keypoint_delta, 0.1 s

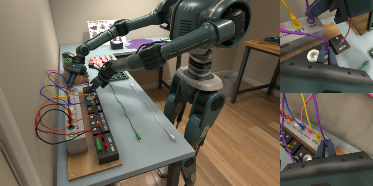R -382 430 875, -29 71 -64, -91 0 42, 11. L -275 470 903, -67 71 23, 33 0 95, 11. Base. Camera 1365, 0 48 88, 100 0 0

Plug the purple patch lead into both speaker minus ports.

R499512501492500505512500495 L499511500498502490505502510 B500500500
